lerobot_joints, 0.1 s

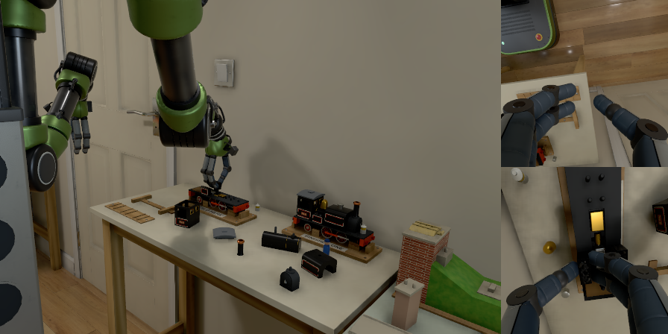R joints -41 38 56 -26 -67 -133, 596 175 81, -6 0 -100, -100 3 6, 8, tips 0 -13 145, 12 12 147, -12 13 146. L joints 38 -11 142 -24 -97 -152, 293 441 192, 0 -1 -100, 24 97 -1, 20, tips 0 19 146, 12 -18 147, -12 -18 147. Torso joints 634. Base. Camera -269 -682 452, 74 62 -25, 65 -76 4
{"right_j1.pos": -41.1, "right_j2.pos": 38.2, "right_j3.pos": 55.6, "right_j4.pos": -26.3, "right_j5.pos": -67.3, "right_j6.pos": -133.0, "right_grip.pos": 7, "right_thumb_x.pos": 0.0, "right_thumb_y.pos": -13.2, "right_thumb_z.pos": 144.8, "right_index_x.pos": 11.5, "right_index_y.pos": 11.9, "right_index_z.pos": 146.7, "right_middle_x.pos": -11.5, "right_middle_y.pos": 12.7, "right_middle_z.pos": 146.3, "left_j1.pos": 37.7, "left_j2.pos": -11.5, "left_j3.pos": 142.4, "left_j4.pos": -23.5, "left_j5.pos": -97.1, "left_j6.pos": -151.7, "left_grip.pos": 16, "left_thumb_x.pos": 0.0, "left_thumb_y.pos": 19.2, "left_thumb_z.pos": 145.8, "left_index_x.pos": 11.5, "left_index_y.pos": -18.0, "left_index_z.pos": 146.7, "left_middle_x.pos": -11.5, "left_middle_y.pos": -17.8, "left_middle_z.pos": 146.6, "t1.pos": 633.8, "forward.pos": 0.0, "left.pos": 0.0, "turn_left.pos": 0.0}

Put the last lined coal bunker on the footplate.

{"right_j1.pos": -41.1, "right_j2.pos": 38.2, "right_j3.pos": 54.5, "right_j4.pos": -26.5, "right_j5.pos": -66.4, "right_j6.pos": -132.5, "right_grip.pos": 0, "right_thumb_x.pos": 0.0, "right_thumb_y.pos": -6.3, "right_thumb_z.pos": 141.9, "right_index_x.pos": 11.5, "right_index_y.pos": 5.5, "right_index_z.pos": 144.2, "right_middle_x.pos": -11.5, "right_middle_y.pos": 7.0, "right_middle_z.pos": 144.4, "left_j1.pos": 37.7, "left_j2.pos": -11.5, "left_j3.pos": 142.4, "left_j4.pos": -23.6, "left_j5.pos": -97.1, "left_j6.pos": -151.6, "left_grip.pos": 16, "left_thumb_x.pos": 0.0, "left_thumb_y.pos": 19.5, "left_thumb_z.pos": 145.9, "left_index_x.pos": 11.5, "left_index_y.pos": -18.0, "left_index_z.pos": 147.0, "left_middle_x.pos": -11.5, "left_middle_y.pos": -18.3, "left_middle_z.pos": 147.0, "t1.pos": 633.8, "forward.pos": 0.1, "left.pos": 0.1, "turn_left.pos": 0.0}
